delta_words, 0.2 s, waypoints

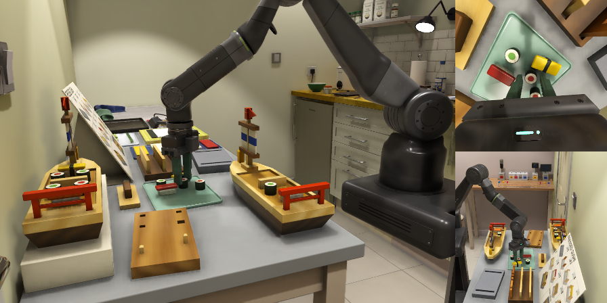R -127 304 925, 0 100 0, 43 0 90, 36. Base. Camera 337, -1 25 97, 100 3 0

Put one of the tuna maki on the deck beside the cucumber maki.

R down 7 tipaway 0 B500500500
